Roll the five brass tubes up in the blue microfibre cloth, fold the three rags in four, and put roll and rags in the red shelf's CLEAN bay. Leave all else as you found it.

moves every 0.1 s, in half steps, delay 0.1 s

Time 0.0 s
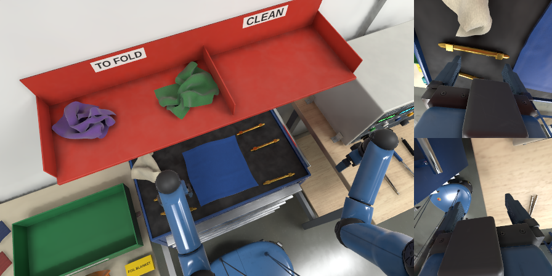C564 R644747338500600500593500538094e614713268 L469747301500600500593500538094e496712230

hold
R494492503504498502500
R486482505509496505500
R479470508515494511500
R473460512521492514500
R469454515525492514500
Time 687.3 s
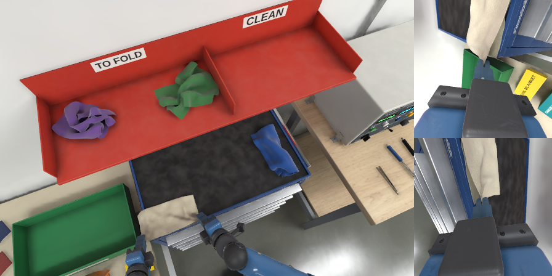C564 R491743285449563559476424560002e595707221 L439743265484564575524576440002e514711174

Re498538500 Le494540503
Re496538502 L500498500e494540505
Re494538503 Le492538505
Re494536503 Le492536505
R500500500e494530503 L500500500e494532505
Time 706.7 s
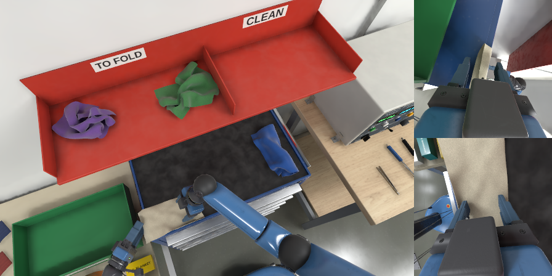C564 R474747290460590484462500592066e562695253 L437749278541514590506401513056e480718190

L502486502
L500484500
L498484500
L498486500
L496486500
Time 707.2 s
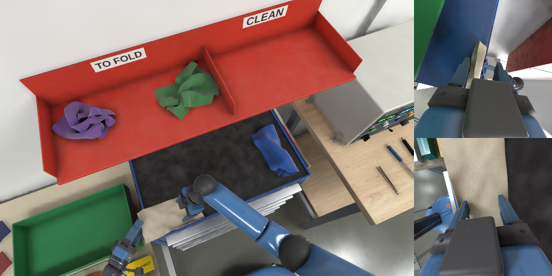C564 R474747290460590484462500592066e562695253 L437745278541514590506401513056e482719190

L494486501
L494484501
L496484500
L500486500
L504486502
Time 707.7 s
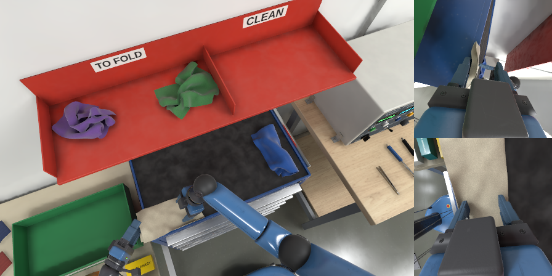C564 R474747290460590484462500592066e562695253 L436741278541514590506401513056e482719189

L504488504
L502492504
hold
hold
L500500502
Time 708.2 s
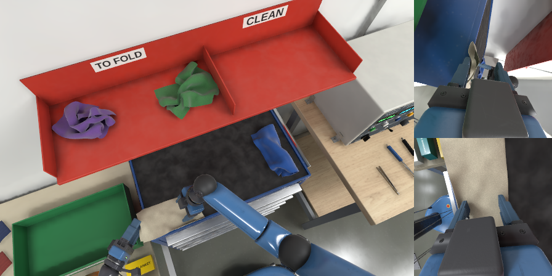C564 R474747290460590484462500592066e562695253 L437738278541514590506401513056e483719189

hold
hold
hold
hold
L500502504
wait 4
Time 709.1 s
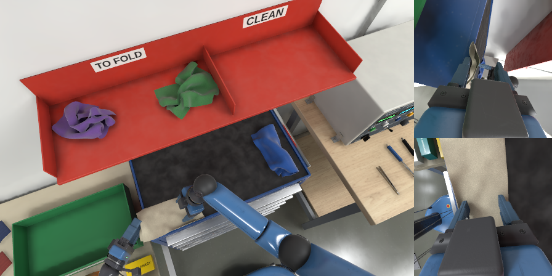C564 R474747290460590484462500592066e562695253 L437738278541514590506401513056e483719189

hold
L500506502500500500493
L500512502
L500514502
L502516502
L502518502
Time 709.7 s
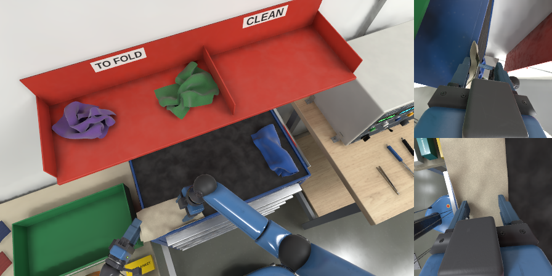C564 R474747290460590484462500592066e562695253 L437740278541514590506401513056e483719189

L502516502500500500493
L500508502
L500504502500500500493
hold
L500500502500500500493
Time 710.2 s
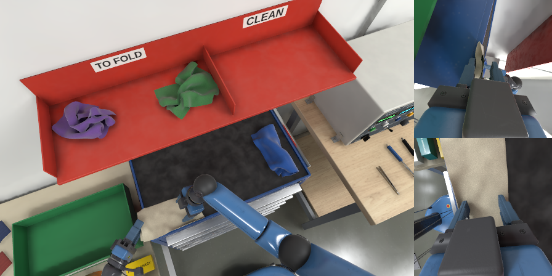C564 R474747290460590484462500592066e562695253 L438743278541514590506401512035e483719189

hold
L500500502500500500493
hold
L498502502500500500493
hold
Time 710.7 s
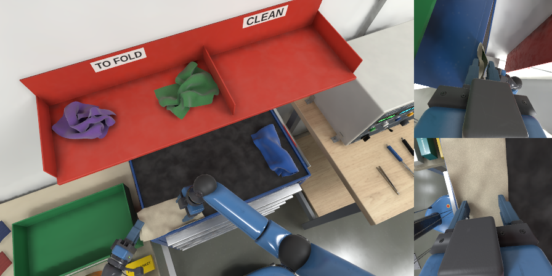C564 R474747290460590484462500592066e562695253 L438743279541514590506401512021e483719189

L500500500500500500495
L500500500
L500500502498500500497
hold
L500502502500500500500
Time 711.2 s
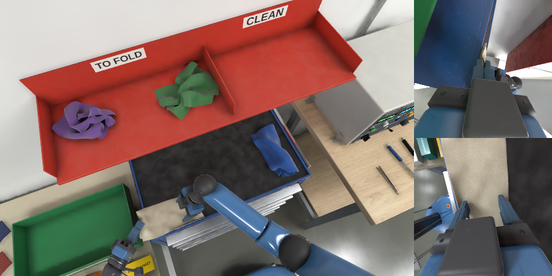C564 R474747290460590484462500592066e562695253 L438743279541514590506401513006e483719190

hold
L498500500500500500497
hold
hold
R504510500500500498493
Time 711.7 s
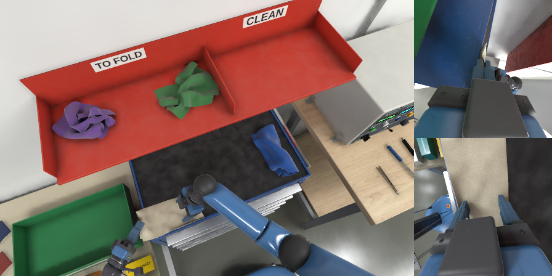C564 R474747290460590484462500592066e562695253 L438743278541514590506401513006e483719189

R506496501
R510478503502500500500
R521462506506502501493
R539460507510502501500
R555462509518502502493
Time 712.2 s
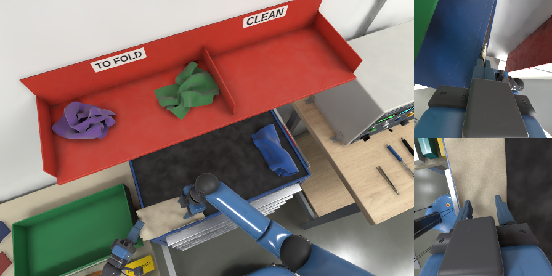C564 R477743291460591486463498593052e564698252 L437744279541514590506401513006e483719190

R569464512526502504500
R575466513528504503493 L502500500
R577468513526504504500
R578470515528504503493
R578472517528504503500
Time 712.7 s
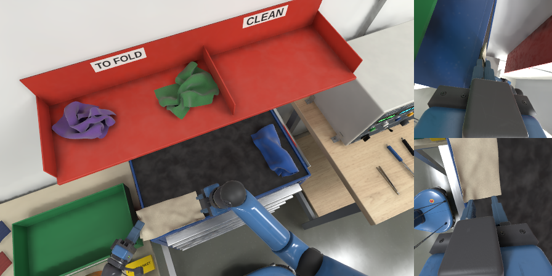C564 R496733295457590508466476591038e578712244 L438744279541514590506401513006e483719189

R580476517522504504493
R582484517518506504500
R582490519516506505493
R582492521514506505500
R582492521515508507496
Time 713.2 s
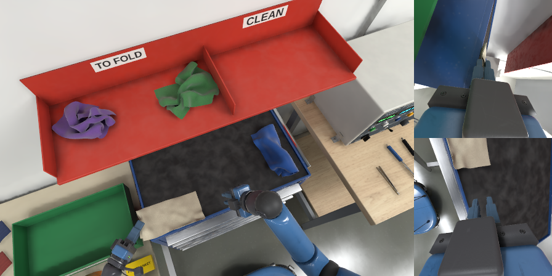C564 R518727299454584529472456585017e593722236 L438744279541514590506401513006e483719189

R582492519515508507500
R582492519514506505500
R582492519514506505500
R582492519514508505500
R582490521514508505500
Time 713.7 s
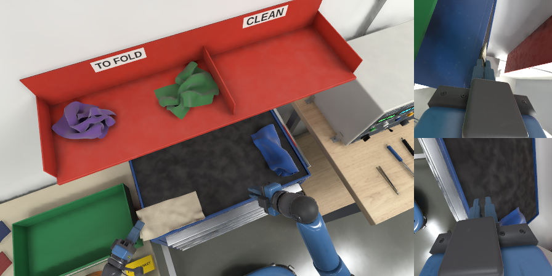C564 R541725305451576543480443580013e608727227 L438744279541514590506401513006e483719189

R582490521514508505500
R582492519514508505500
R568494514512506503500
R549494510508504503500
R525496506
